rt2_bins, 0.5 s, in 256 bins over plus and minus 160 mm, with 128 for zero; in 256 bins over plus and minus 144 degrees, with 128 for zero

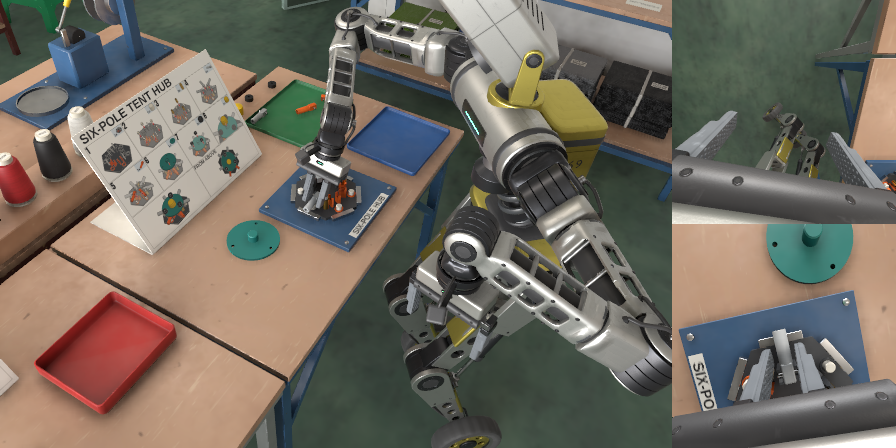R 397 -138 52, 26 16 -95, 76 -64 10, 27. L 271 377 240, 0 0 -100, 60 -80 0, 110. Base. Camera 558 859 997, -15 -68 -71, -98 18 4

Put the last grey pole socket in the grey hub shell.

0 131 113 160 128 128 128 202 128 128 128 128 128 128 0 128 128 128
